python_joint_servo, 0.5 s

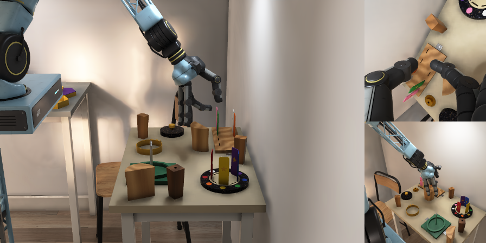R joints -70 40 -50 127 131 8 61, 673 221 988, 60 -7 -80, -74 -42 -52, 21, tips 0 -25 176, 30 120 161, 0 19 178, -30 121 161. Torso joints 554. Camera 561 -1280 1462, 1 94 -34, 100 -1 -1
arm.servo_j([-1.217, 0.701, -0.875, 2.212, 2.294, 0.136, 1.071])
arm.gripper.move(0.021)
arm.move_thumb(0.000, -0.025, 0.176)
arm.move_index(0.030, 0.120, 0.161)
arm.move_middle(0.000, 0.019, 0.178)
arm.move_ring(-0.030, 0.121, 0.161)
torso.move(0.554)

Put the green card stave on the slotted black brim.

arm.servo_j([-1.019, 0.621, -0.611, 2.140, 2.276, 0.061, 1.171])
arm.gripper.move(0.019)
arm.move_thumb(0.000, -0.022, 0.176)
arm.move_index(0.030, 0.125, 0.157)
arm.move_middle(0.000, 0.020, 0.178)
arm.move_ring(-0.030, 0.125, 0.156)
